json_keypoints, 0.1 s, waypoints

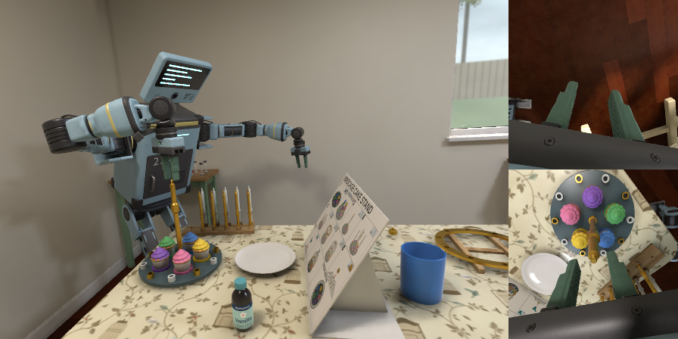R 521 -289 306, -1 1 -100, -100 4 1, 34. L 448 708 153, 8 9 -99, 100 -1 8, 40. Base. Camera 1247 -778 470, -61 77 -19, 79 61 -6
{"right": {"points": [522.5, -289.7, 426.0, 548.7, -290.0, 305.8, 494.3, -288.1, 306.3]}, "left": {"points": [438.6, 697.5, 271.9, 477.9, 707.7, 155.1, 418.5, 708.3, 150.4]}, "base": [0.0, 0.0, 0.000]}

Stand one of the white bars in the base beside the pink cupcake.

{"right": {"points": [507.3, -261.8, 443.8, 534.1, -258.6, 323.5, 478.0, -264.5, 324.1]}, "left": {"points": [437.8, 697.3, 272.3, 477.1, 707.4, 155.5, 417.6, 708.1, 150.8]}, "base": [-0.5, 0.3, 0.000]}
